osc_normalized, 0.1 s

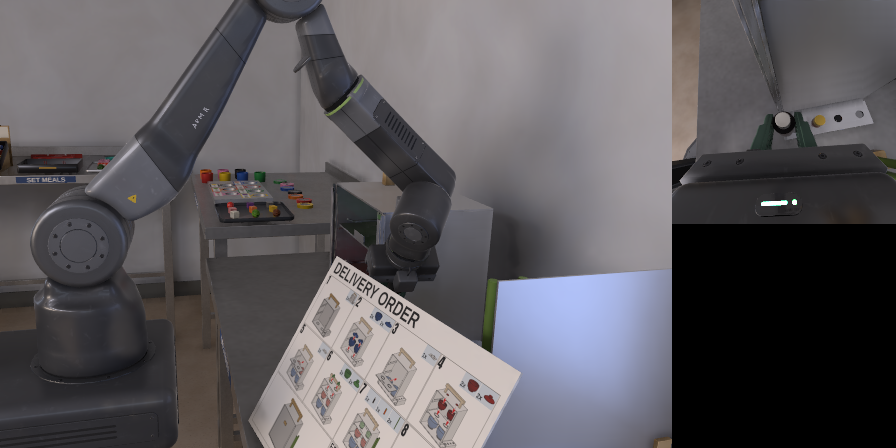R 543 82 937, 8 64 -77, 99 -12 0, 28. Base. Camera 169 -844 1306, 27 93 -24, 96 -27 3

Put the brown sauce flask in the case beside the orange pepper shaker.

[0.036, 0.014, -0.092, 0.004, -0.004, 0.006, 0.99, 0.000, 0.000, 0.000]
